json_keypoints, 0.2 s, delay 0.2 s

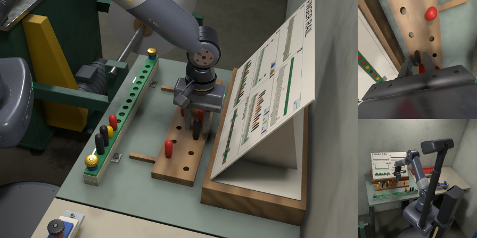R 578 -101 66, 0 0 -100, -92 40 -1, 32. Base. Camera 389 -804 745, 15 72 -67, 99 -16 4
{"arm": {"points": [577.8, -100.5, 185.6, 602.4, -111.4, 65.8, 554.4, -90.5, 65.5]}, "base": [0.0, 0.0, 0.000]}

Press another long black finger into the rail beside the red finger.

{"arm": {"points": [578.3, -101.1, 185.9, 591.9, -107.4, 66.0, 565.9, -96.0, 65.8]}, "base": [-0.2, 0.0, 0.000]}
